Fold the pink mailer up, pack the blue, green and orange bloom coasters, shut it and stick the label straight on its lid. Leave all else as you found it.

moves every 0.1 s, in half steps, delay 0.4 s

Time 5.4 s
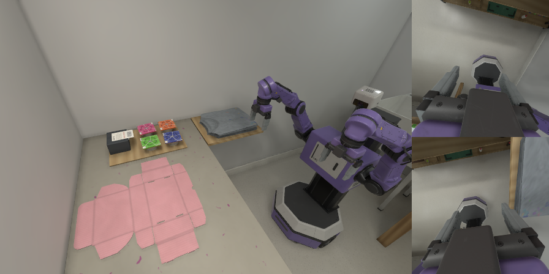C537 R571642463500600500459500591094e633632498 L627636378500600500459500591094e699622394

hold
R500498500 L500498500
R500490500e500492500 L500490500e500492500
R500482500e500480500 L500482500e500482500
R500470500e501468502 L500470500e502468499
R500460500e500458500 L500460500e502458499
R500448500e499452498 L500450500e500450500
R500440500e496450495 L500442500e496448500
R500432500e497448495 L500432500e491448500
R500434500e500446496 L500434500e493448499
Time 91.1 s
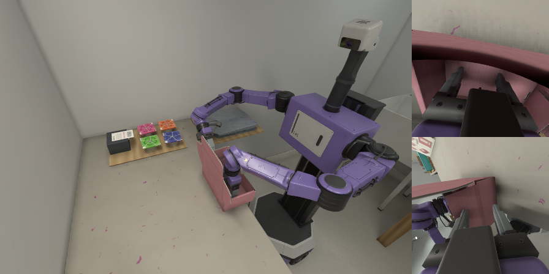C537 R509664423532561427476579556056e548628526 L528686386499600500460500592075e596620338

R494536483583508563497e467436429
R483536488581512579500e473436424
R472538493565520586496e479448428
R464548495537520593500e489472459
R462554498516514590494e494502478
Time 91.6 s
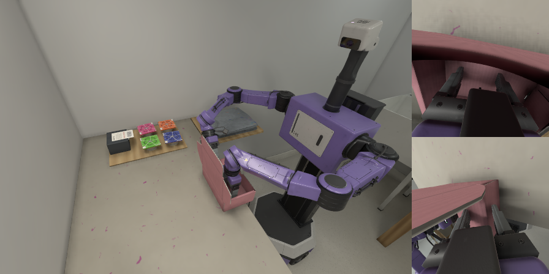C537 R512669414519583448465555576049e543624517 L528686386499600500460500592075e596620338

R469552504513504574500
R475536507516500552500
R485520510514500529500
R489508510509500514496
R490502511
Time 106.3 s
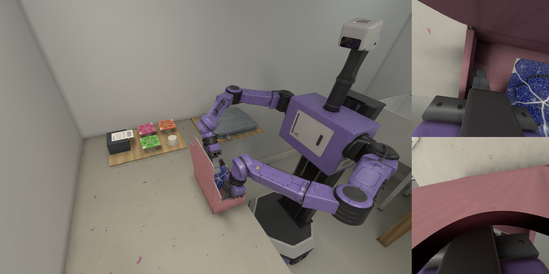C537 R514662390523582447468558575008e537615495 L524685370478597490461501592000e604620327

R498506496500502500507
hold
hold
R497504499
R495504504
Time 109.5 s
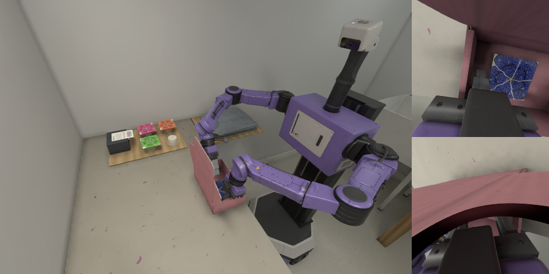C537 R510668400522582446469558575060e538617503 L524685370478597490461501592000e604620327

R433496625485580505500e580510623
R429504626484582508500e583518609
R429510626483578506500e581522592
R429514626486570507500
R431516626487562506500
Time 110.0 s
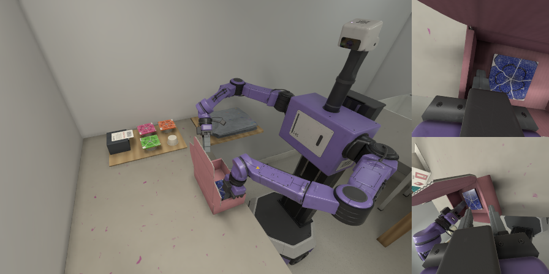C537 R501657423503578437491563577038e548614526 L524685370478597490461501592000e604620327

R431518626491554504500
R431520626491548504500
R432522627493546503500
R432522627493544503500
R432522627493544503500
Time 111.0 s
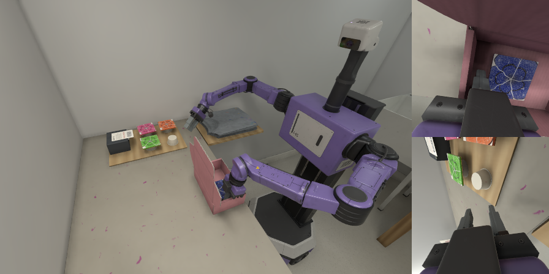C537 R472662478442564450545577546038e573620552 L524685370478597490461501592000e604620327

R453514584496528502500
R474508543
hold
R496502502501502502500
hold
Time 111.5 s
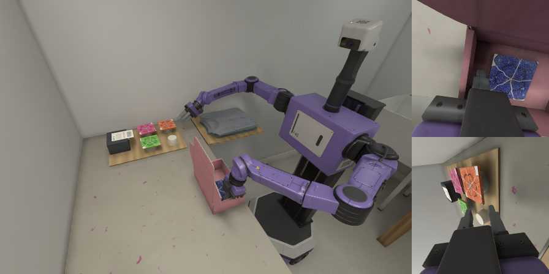C537 R458666505427560466554580525038e576621553 L524685370478597490461501592000e604620327

hold
hold
R476514496
R454526491
R440538484
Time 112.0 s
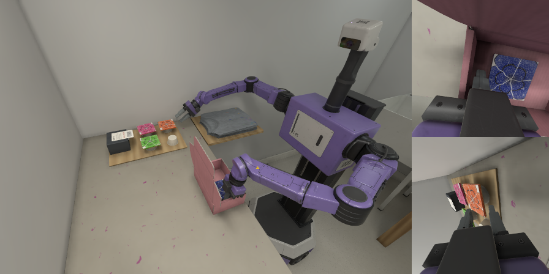C537 R456667511424559471555581521038e575621553 L524685370478597490461501592000e604620327

R438540481
R447538481
R457532485e460510466
R473522489
R486512493500500500490
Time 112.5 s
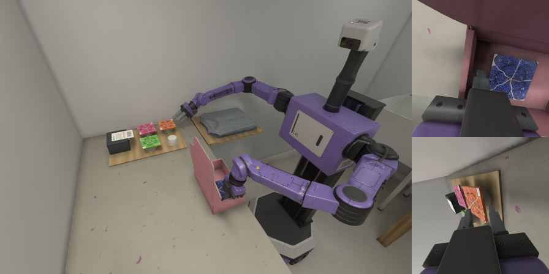C537 R450670510424559471555581521038e570620550 L524685370478597490461501592000e604620327

hold
hold
hold
R499500498500500500490
R503490501500498500490
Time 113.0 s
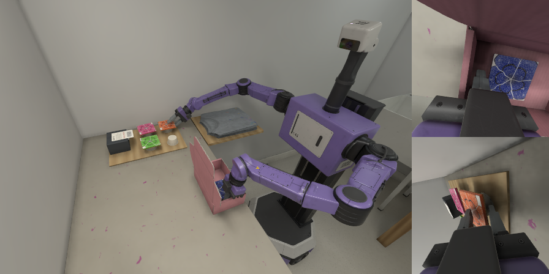C537 R442676507424559471555581521033e562622543 L524685370478597490461501592000e604620327

R504488503503498496490
R501474502502498495490
R496470500502500495490
R495462498502500495491
R497456499502500495493
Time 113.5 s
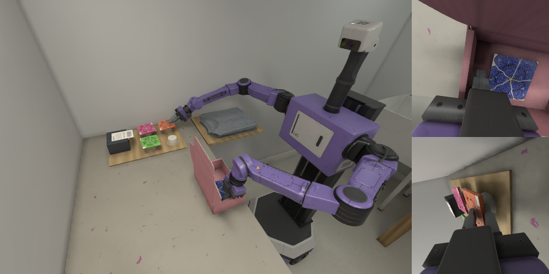C537 R442674507423557470553582520023e562621544 L524685370478597490460500592000e604620327

R507442501503500496494
R519434502501498497500
R532428487501492497500
R547438469501482497500
R563452441503470496500
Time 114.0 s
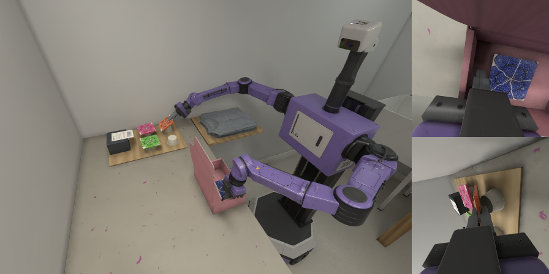C537 R441666507424558470554582521009e563620544 L524685370478597490460501592000e604620327

R577464419503460496500
R586474402505452496500
R591478393505448496500
R594482389505444496500
R594482389504444494500
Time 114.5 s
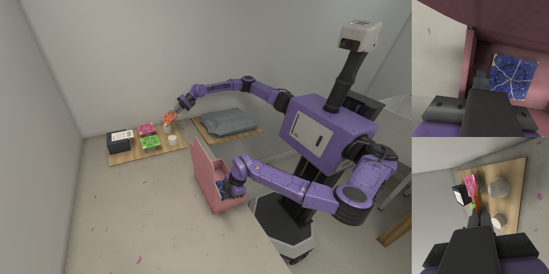C537 R450653503428559465553580526008e569619549 L524685370478597490461501592000e604620327

R594482389506444493500
R593482388506444495500
R588486383506444495500
R580490380506442495500
R571496374507442497500e446482461
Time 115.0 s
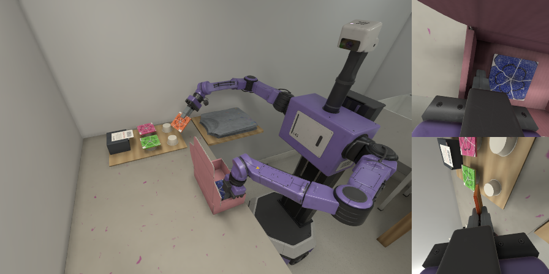C537 R469648482447563444542578547008e572619551 L524685370478597490461501592000e604620327

R563500371508440498500e433486448
R556506365508438498500
R550508363510436498500
R547508361511436499500
R547508361511436499500
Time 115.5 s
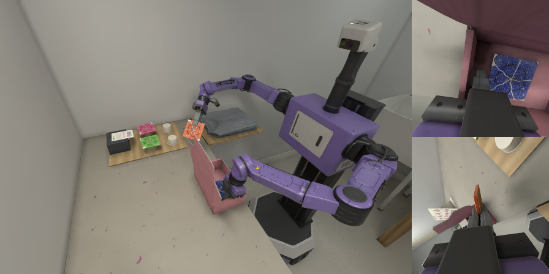C537 R487645458475568431522573564008e566616547 L524685370478597490461501592000e604620327

R545508361512438501500e424488372
R542508369509442500500
R531506406507460501500
hold
hold
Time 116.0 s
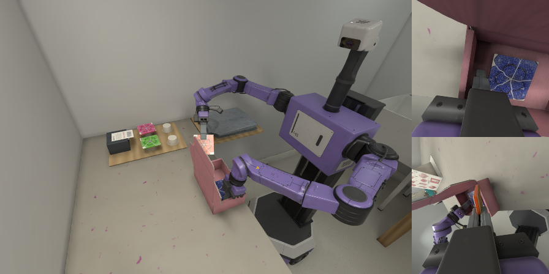C537 R499646429508574433490568573008e549612529 L524685370478597490461501592000e604620327

hold
hold
R509520467503500501500
R523538436505500502500
R535552410508500503500
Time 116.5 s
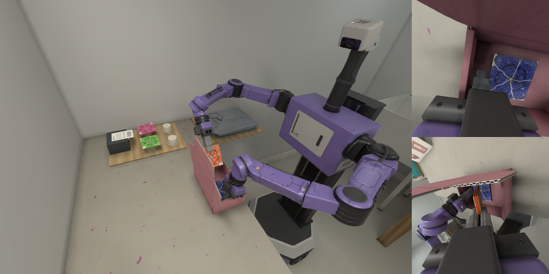C537 R505647412525577441470564571008e541611511 L524685370478597490460501592000e604620327

R538556407511500504500e485504430
R534554413509500505500e487506431
R532554423508500503500e490512436
R526550433
R522548443
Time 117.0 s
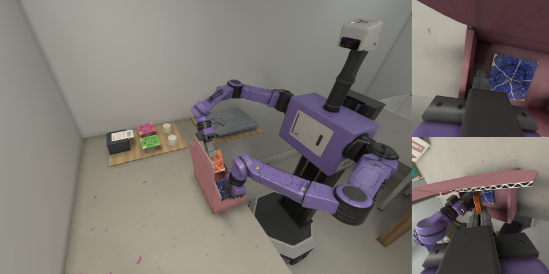C537 R508652404524579443469562572008e539611506 L524685370478597490460501592000e604620327

R514546456
R511542468
R505528482
R501514493500502500507
R499508498
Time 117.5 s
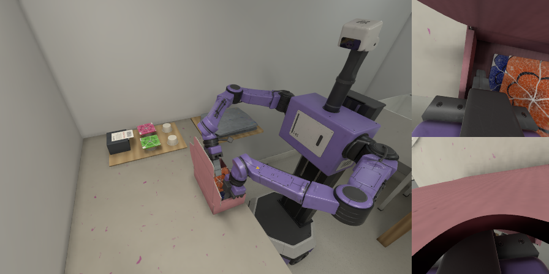C537 R515663388523582447468557575008e537613492 L524685370478597490460501592000e604620327

hold
R497502499500500500500
hold
R494500507
R492502511500500500506
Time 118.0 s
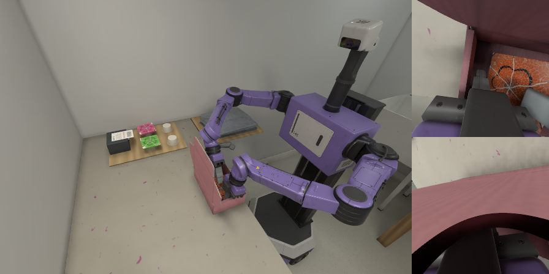C537 R517668384522582447468557575015e537614489 L524685370478597490460501592000e604620327

R491504513
R492510511500500500511
R494516510
R494524510500500500512
R494528510e499518507
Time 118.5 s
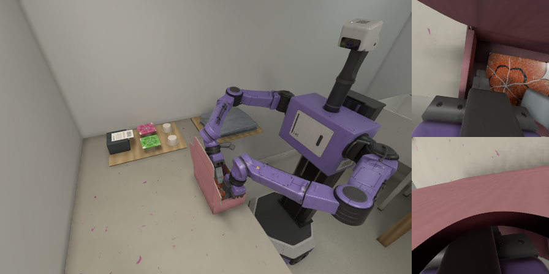C537 R517668384522582447468557575021e537614490 L524685370478597490460501592000e604620327

R494532510500500500510
R494532510
R494528510500500500505
R492522511
R491518513
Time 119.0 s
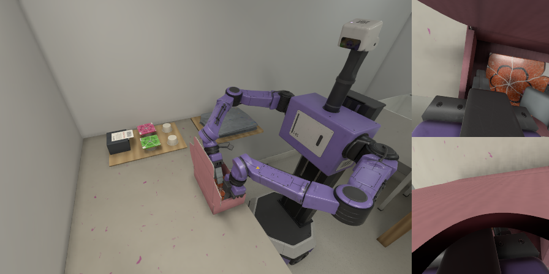C537 R515671387522582447468557575044e537616492 L524685370478597490460501592000e604620327

R490512520
R488506526
R488502521
hold
hold
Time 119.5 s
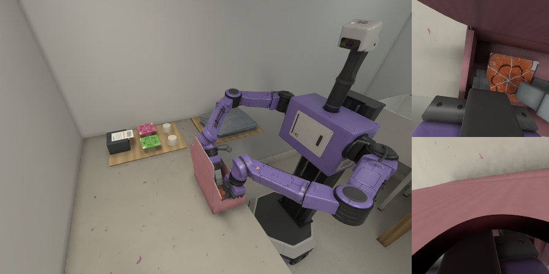C537 R514677389522582447468557575059e537619493 L524685370478597490460501592000e604620327

hold
R492470515
R485438534e503480530
R476414558499504498500
R472416577496508497495
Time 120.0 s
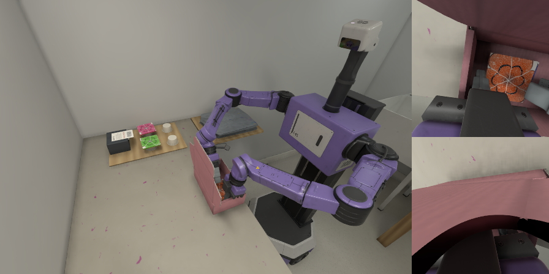C537 R513677393522582447468557575059e537619496 L524685370478597490460501592000e604620327

R465426599495518498500
R456438614493528499483e535486607
R446458625489546501500
R437478629486564502500
R429494631482578504500
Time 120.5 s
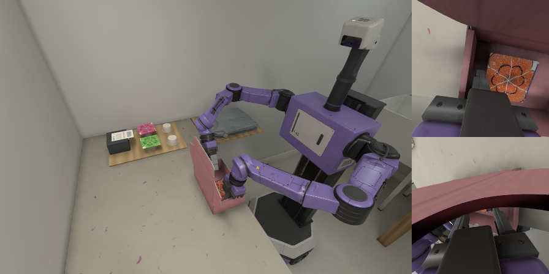C537 R509664403520581445470558575054e539614504 L524685370478597490461501592000e604619327

R424504629483584506500
R414510618483582506500
R402514606484578508500e552520559
R390520590486570507500
R378524580487566506500
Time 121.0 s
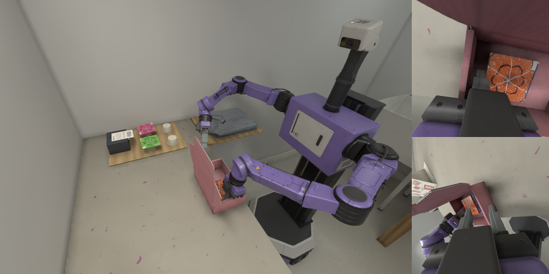C537 R497656430494575435501566575038e550613530 L524685370478597490461501592000e604620327

R369526569489562505500
R362526563489558505500
R360528560489556505500
R357528559489556505500e458506453
R357530559490558507500
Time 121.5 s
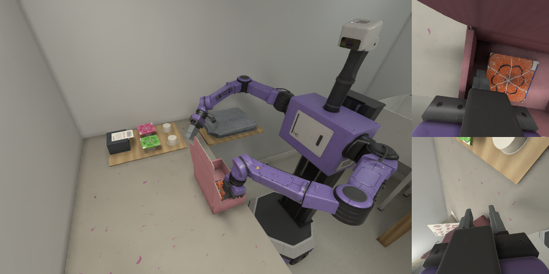C537 R475660451455567441535574557038e560616542 L524685370478597490461501592000e604620327

R365528555490554507500
R405520538494538505500
R449510519
hold
hold
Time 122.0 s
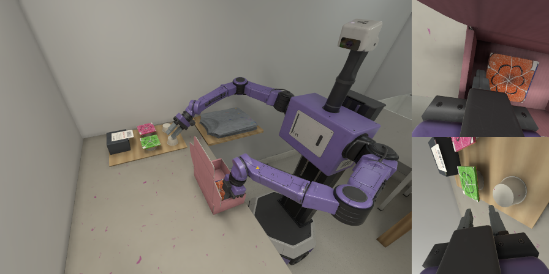C537 R446665464432561459551579533038e553617534 L524685370478597490460501592000e604620327

R496502497500502500500
hold
hold
hold
R480516490
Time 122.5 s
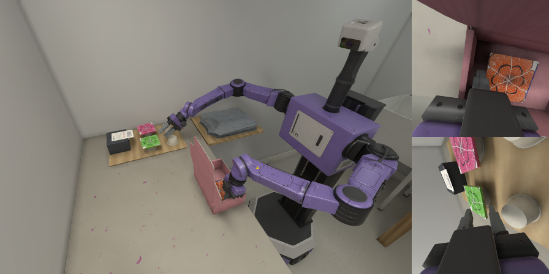C537 R438667468426559466553581524038e548617528 L524685370478597490460501592000e604620327

R461530483
R446544475
R443544474
R451540477
R460532481
R475522490
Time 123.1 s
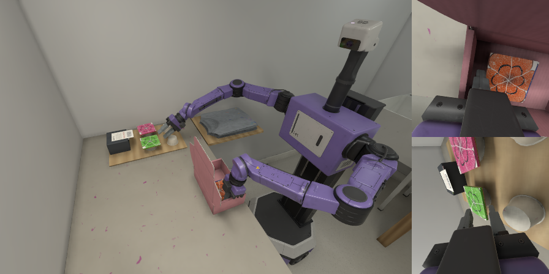C537 R435669467426559467554581524038e547618525 L524685370478597490460501592000e604620327

R487512495500502500490
hold
hold
R496504500
R496502500500500500490
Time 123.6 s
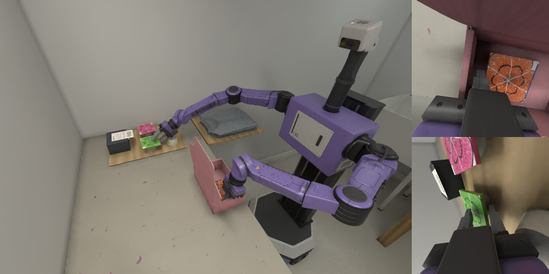C537 R426676462426559467554581524038e541623512 L524685370478597490460501592000e604620327

R498490501500500500490
R501486502503500496476
R498474501
R496476500
R497466499e500490504
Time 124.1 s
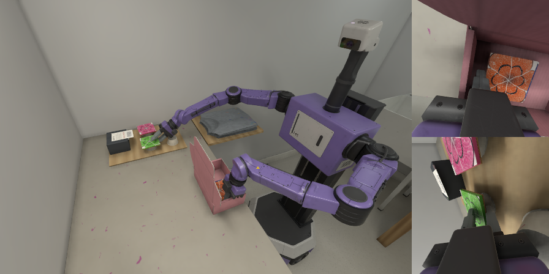C537 R425675462425557467553582523024e541623512 L524685370477597490460500592000e604620327

R503454501
R519444507504498494500
R529426506501496497500
R554428506501486497500
R578440501503476496500 L499514498
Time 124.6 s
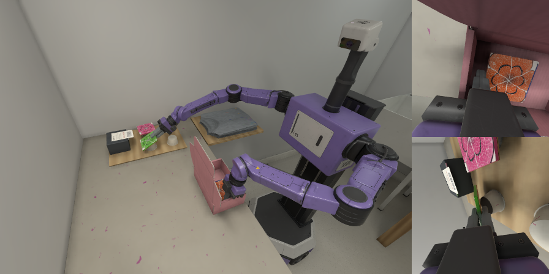C537 R424668462424556466552583522009e541620513 L524685370478597490460500592000e604620327

R606456499505462496500
R628468495505452496500
R642474492504446494500
R648478490506442493500
R650480489506442493500
